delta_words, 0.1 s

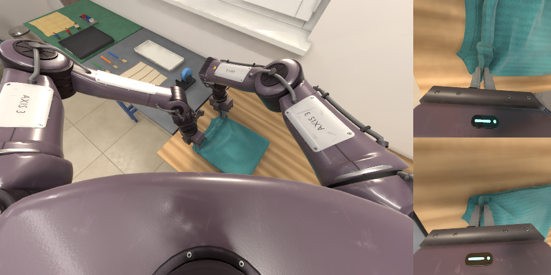R 88 623 432, 18 97 -15, 77 -24 -59, 8. L -44 623 259, 19 97 -14, 77 -24 -59, 7. Base. Camera 665, 0 90 43, 100 0 0

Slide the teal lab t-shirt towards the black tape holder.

R left 3 down 3 away 2 tipaway 0 close 1 L left 2 down 3 away 1 tipaway 0 close 3 B500500500
